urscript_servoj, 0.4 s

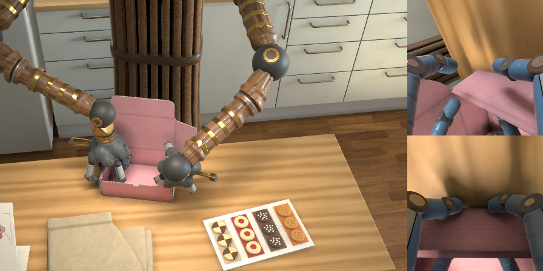R joints 35 71 -115 102 64 -70 -58, 583 -79 871, 1 2 -100, -69 72 1, 60, tips 0 -39 179, 39 0 179, 1 41 179, -40 0 179. L joints 28 70 -106 69 105 -99 -104, 572 155 929, -67 1 -74, 63 54 -56, 75, tips 0 47 179, 48 0 179, 0 -48 179, -54 -1 180. Torso joints 490. Base. Camera 1837 227 2365, -70 0 -71, -5 100 5
servoj([0.6073, 1.2359, -2.0023, 1.7773, 1.1256, -1.2258, -1.0115]) # right
rq_move(177) # right
set_thumb([0.000, -0.039, 0.179]) # right
set_index([0.039, 0.000, 0.179]) # right
set_middle([0.001, 0.041, 0.179]) # right
set_ring([-0.040, 0.000, 0.179]) # right
servoj([0.4865, 1.2221, -1.8568, 1.2034, 1.8309, -1.7288, -1.8150]) # left
rq_move(157) # left
set_thumb([0.000, 0.047, 0.179]) # left
set_index([0.048, 0.000, 0.179]) # left
set_middle([0.000, -0.048, 0.179]) # left
set_ring([-0.054, -0.001, 0.180]) # left
set_torso([0.490])
set_base([0.000, 0.000, 0.0000])

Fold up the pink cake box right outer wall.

servoj([0.5896, 1.2285, -2.0143, 1.7572, 1.1201, -1.2348, -1.0055]) # right
rq_move(159) # right
set_thumb([0.000, -0.039, 0.178]) # right
set_middle([0.004, 0.054, 0.183]) # right
set_ring([-0.048, -0.002, 0.182]) # right
servoj([0.4833, 1.2133, -1.8524, 1.1871, 1.8123, -1.7373, -1.9230]) # left
set_middle([0.000, -0.047, 0.179]) # left
set_ring([-0.038, 0.004, 0.176]) # left
set_torso([0.489])
set_base([0.000, 0.000, 0.0005])
